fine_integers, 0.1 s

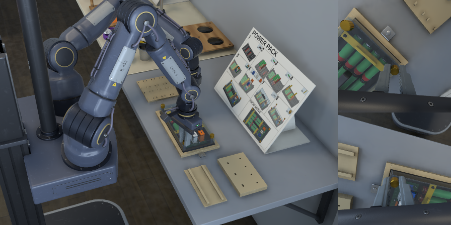R 405 -145 56, 0 0 -100, -32 95 0, 16. L 513 75 57, 0 0 -100, 76 65 0, 15. Base. Camera -121 -1261 1169, 30 72 -63, 93 -37 2
40487,-14507,5641,5113,-30964,-21,1558,51274,7457,5668,-13144,-28522,-45,1484,0,0,0

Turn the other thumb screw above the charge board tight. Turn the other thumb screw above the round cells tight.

40456,-14542,5677,5122,-30952,-21,2996,51240,7424,5694,-13133,-28518,-37,2984,5,-19,-5
